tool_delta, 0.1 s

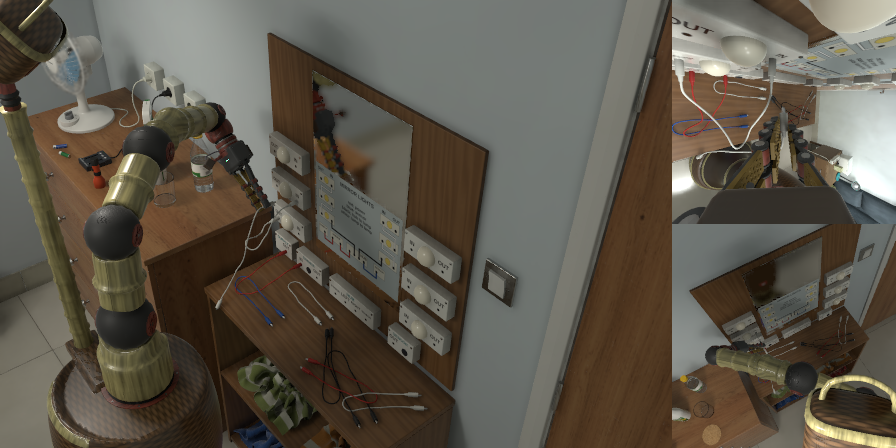R -209 1167 1642, 51 72 -47, 50 -69 -52, 10. Base. Camera 1513, 0 60 80, 100 0 0

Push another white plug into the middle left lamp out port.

R520458481489501503490 B500500500
